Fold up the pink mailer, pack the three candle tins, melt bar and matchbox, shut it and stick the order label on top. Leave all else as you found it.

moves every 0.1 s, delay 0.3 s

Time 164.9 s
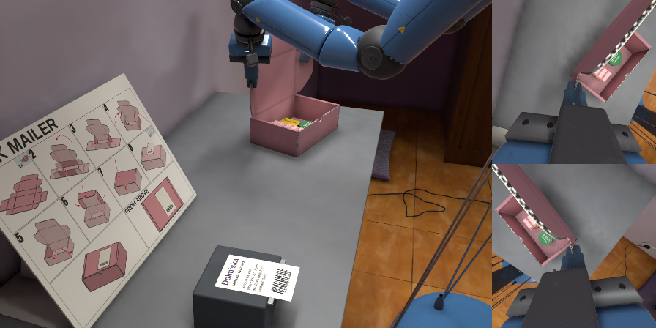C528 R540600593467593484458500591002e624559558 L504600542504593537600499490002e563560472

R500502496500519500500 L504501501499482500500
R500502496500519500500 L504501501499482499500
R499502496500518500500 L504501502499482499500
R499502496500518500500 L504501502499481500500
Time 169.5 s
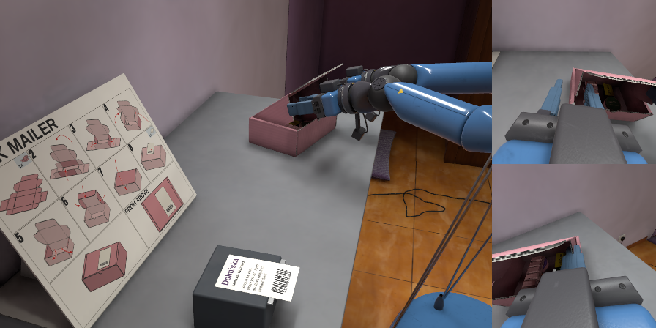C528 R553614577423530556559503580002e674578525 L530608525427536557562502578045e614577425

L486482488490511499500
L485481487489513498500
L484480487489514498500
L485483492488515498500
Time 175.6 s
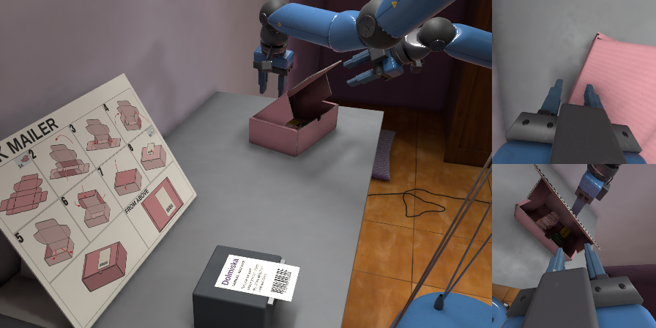C528 R565596552428555543484427567040e687577525 L518617570502596528591510460044e566551491

R490490493510491488500
R487493495510491489500
R483501500509493490500
R481508506506495493500
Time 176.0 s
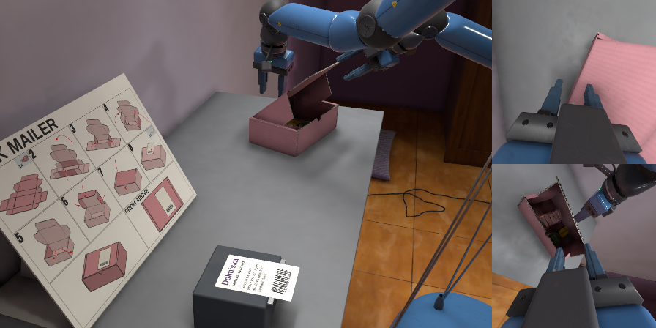C528 R560592548434561544462422550040e677578526 L518617570502596528591510460044e566551491

R483511509
R488511508
R495506504500500500500
hold
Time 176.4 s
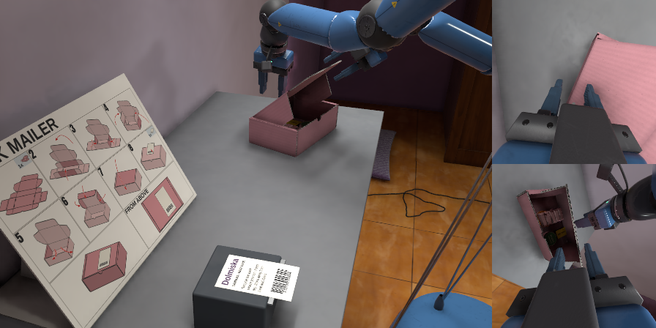C528 R553593549437564544448423537040e667578526 L518617570502596528591510460044e566551491

hold
R500500499500500500460
hold
hold
hold
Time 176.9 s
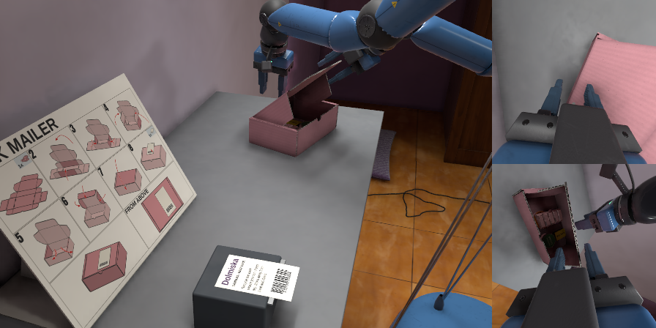C528 R551595550437564544448423537040e665578526 L518617570502596528591510460044e566551491

hold
hold
hold
hold
hold
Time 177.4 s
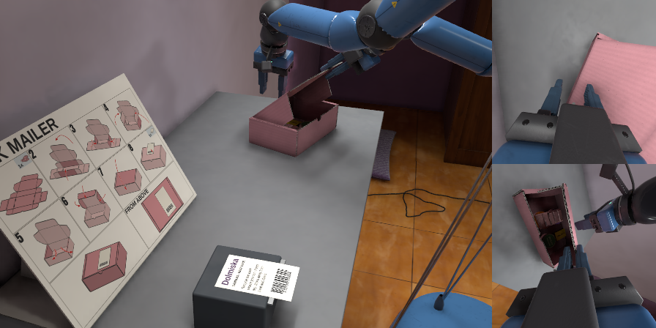C528 R550595550437564544448423537004e665578526 L518617570502596528591510460045e566551491

hold
R499501501502500503500 L498499501
R497501502505500507500 L496499502
R498502502508500510500 L496499502
R499503502510500513500 L498499502
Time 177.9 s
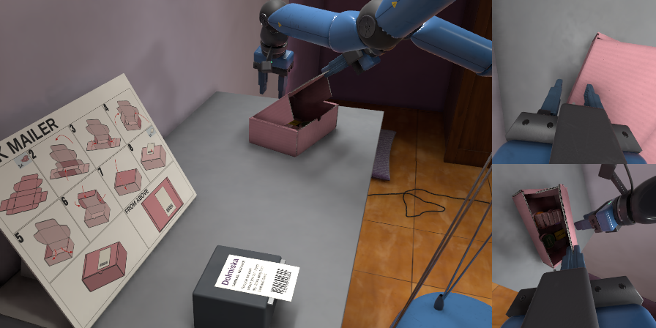C528 R550595550437563545449422537002e665578526 L518617570502596528591510460045e566551491

R500503501510500514500 L499499501
R500502500511500514500
R499501501511500514500 L499499500
R498501501511500514500 L499499500
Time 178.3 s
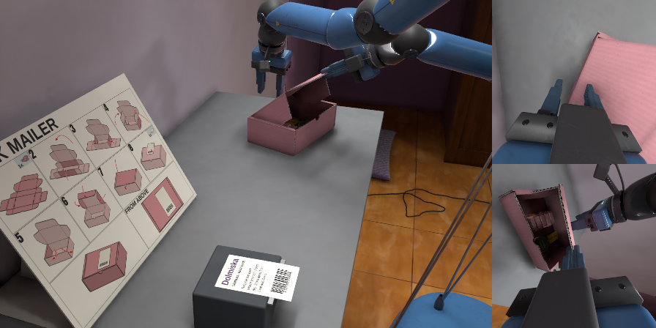C528 R550596551428546551462411527002e671578526 L517617571502596528591510460044e565549492

R498502502511500515500 L499499501
R497502502511500515500 L499499501
R497502502511500515500
R496501503511500514500 L500499500
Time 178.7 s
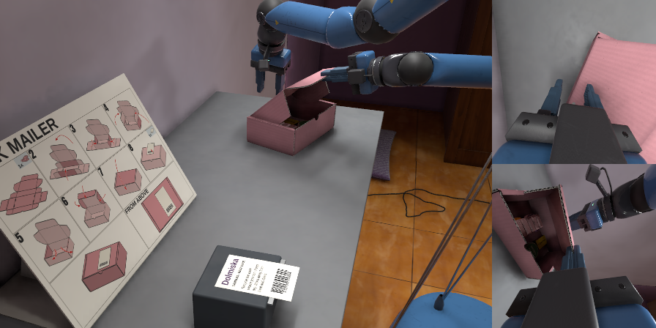C528 R549597551421522556482403513002e675578526 L517616571502596528591510460044e564549492

R495501503511501514500 L499499500
R495501503510501514500
R495501503509500512500 L500500500
R496500503507500509500 L500500500
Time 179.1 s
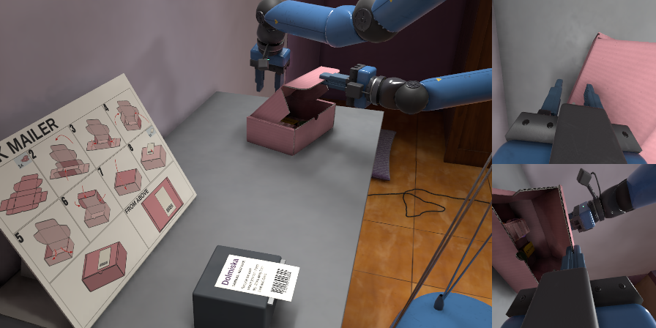C528 R548599552418496558503400498002e673578526 L516616571502596528591510460044e564548492

R497499502504500506500
hold
hold
hold
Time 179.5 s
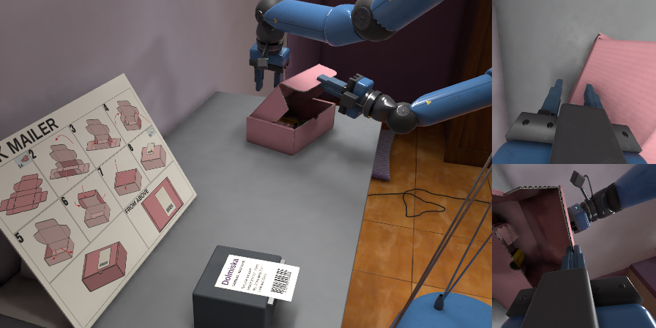C528 R547600553420477556519403487002e666578525 L516615572502596528591510460044e564548493

R497505502500500501507
R495512504
R493517506500500499500
R492517507499500498507
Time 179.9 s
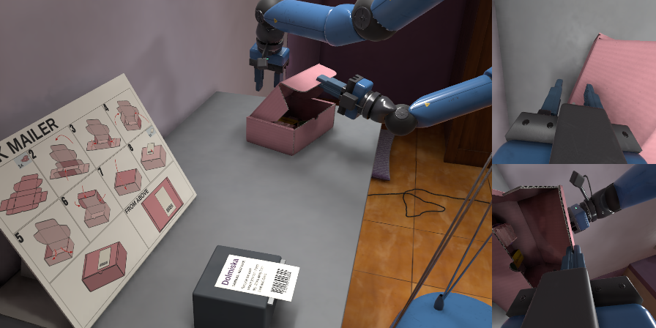C528 R547600553421476556520403486002e664578525 L516615572502596528591510460044e564548493

R493512505498500498507 L501501500500500499500
R496506504498501498507
R498503502499500498507
R498502502499500499500
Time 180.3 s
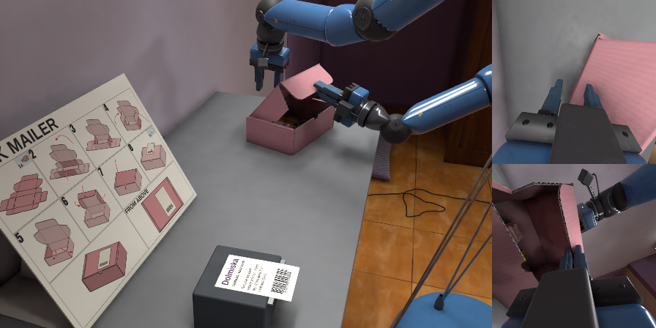C528 R545606554421474555521404485008e658578525 L516615571501596529591511460044e564548493

hold
hold
R498501502499500499527
hold
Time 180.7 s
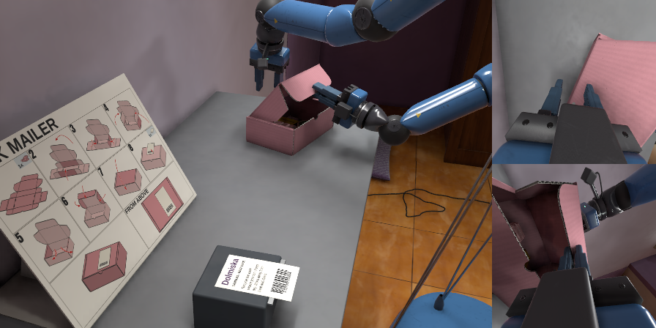C528 R544607555421474556521403485009e657577525 L516615571502596529591511460044e564548493

hold
hold
hold
R500503502499501498500
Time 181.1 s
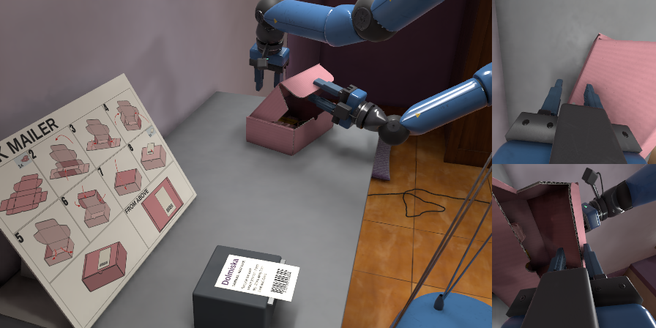C528 R544607555421475555520403486037e657577525 L516615572502596529591510460044e564548493

R499507502497501496500
R499510502494500493500
R500510501493500490500 L501501499
R501507501493500490500
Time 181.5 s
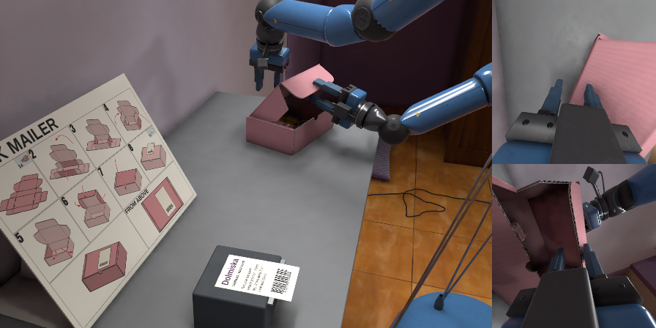C528 R544608555420477556519403486037e657577525 L516615571502596529591510460044e564548493

R501504501493500490500
R501504501492501489500 L501501500
R501503500491501487500
R501503500490500486500
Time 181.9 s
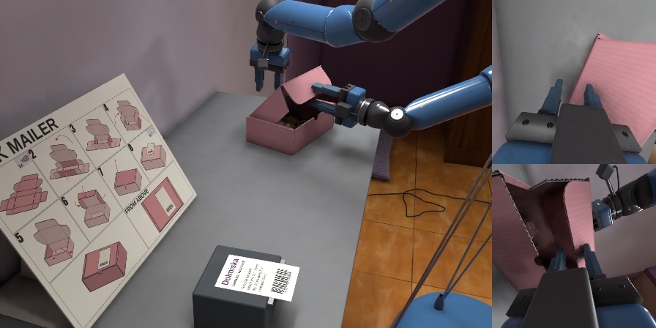C528 R544611555418493557506400496037e662578525 L516615571502596529591510460044e564548492

R501502500490500487500 L501501500
R501502500490500487500
R501503500490500486500 L501501499
R501503500490500486500
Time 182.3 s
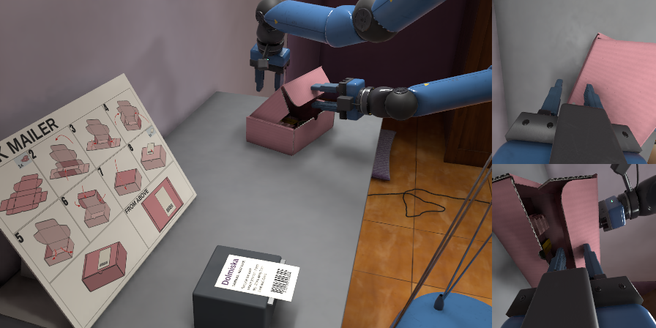C528 R545612555420516557487401509037e667578526 L516616571502596529591510460044e564548492

R501503500490500486500 L501502499
R501503500490500486500
R501503499491500487500
R501502499492500489500 L501502499
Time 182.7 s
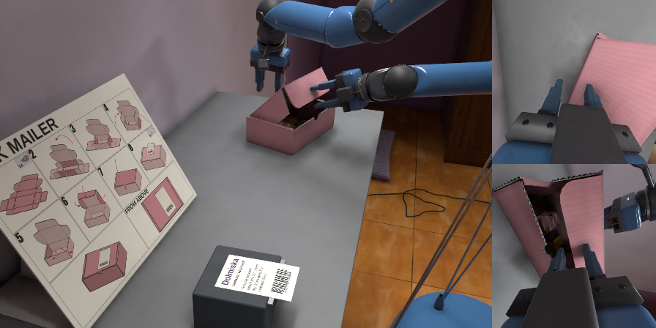C528 R545613554425539553468408523036e669578526 L516616571502596529591510460044e564549492

R501502499493500490500
R502506498493500490500 L502502499
R502510498493500491500 L503503498
R502512498495500493500 L503504498
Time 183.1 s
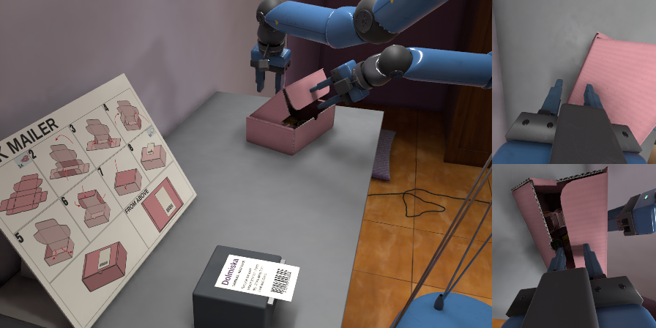C528 R546613554434558547453419534036e666578526 L517616571502596529591510460044e564549492

R503514498496500494500 L503504498
R503516498 L504504498
R502517498 L504504498
R502515498 L503504498
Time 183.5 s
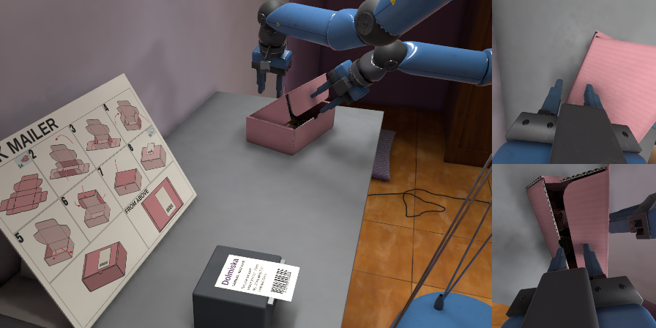C528 R548617552441569542444427540036e663578526 L517617570502596529591510460044e565550491

R503513498 L503504498
R503512498 L502504498
R503512498 L502504499
hold
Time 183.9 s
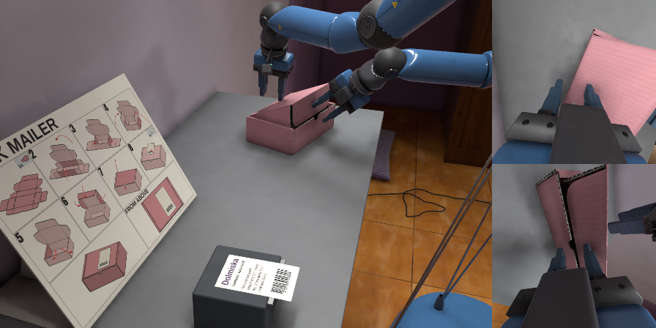C528 R549623551442570541443429541036e663578526 L519618570502596529591510460044e566551490

R500503500
hold
hold
R505498497 L501502499
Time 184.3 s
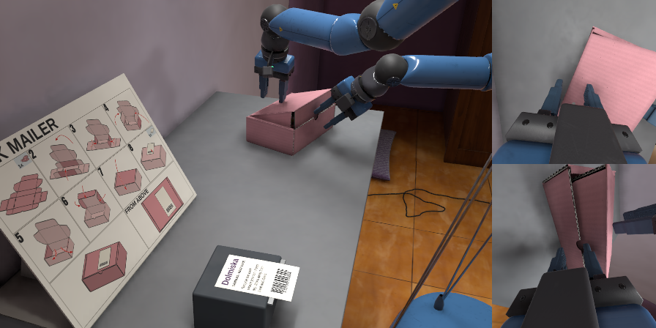C528 R551627550442570541443429541036e664578526 L519620569502596529591510460044e566552490

R511495493 L502504499
R516492495 L502506498
R520490500 L502507498
R520489505 L501502499
R518488509 L501493500
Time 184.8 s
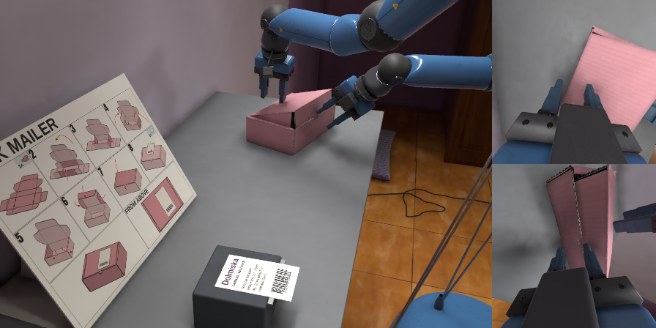C528 R553626549442570541442429541036e667578526 L519620569502596529591510460044e567552490

R516489510 L507485495
R515490509 L515481489
R513491507 L526486482
R512492506 L531493478
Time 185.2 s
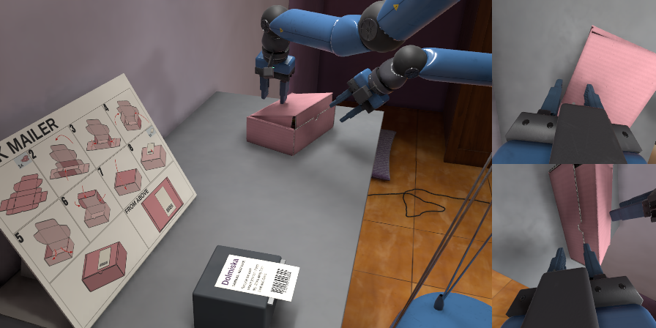C528 R561621551442571541442429541036e675578526 L520619569502596528591510460045e567553489

R510493505 L522505484
R508495505 L510514493
L504517497
L502515499
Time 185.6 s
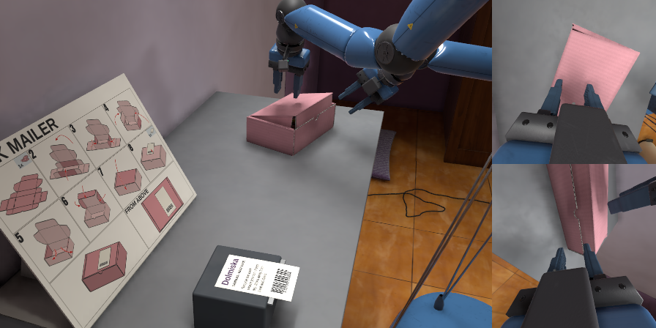C528 R567617554442571541442429541036e681578525 L530614562502596529591510460045e576563481

L501513499
L500511499
L500509500
L500507500
